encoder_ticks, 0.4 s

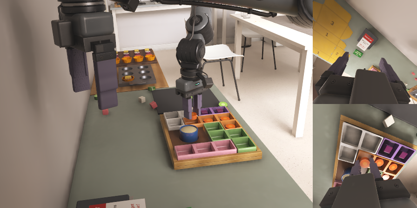R joints -35 23 -43 92 15 -51 111, 39 -155 65, 0 0 -100, -97 -25 0, 29. L joints -1 13 -24 114 25 -108 13, 394 187 337, 5 4 -100, 22 -98 -3, 94. Torso joints 753. Base. Camera 462 658 517, -32 -86 -41, -93 37 -7
1646,2310,1562,3097,2214,1469,3306,29,2036,2191,1773,3346,2337,818,2199,94,753,0,0,2048

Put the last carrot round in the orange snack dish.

1656,2297,1569,3063,2201,1489,3309,27,2036,2190,1773,3346,2337,818,2199,94,753,0,0,2048
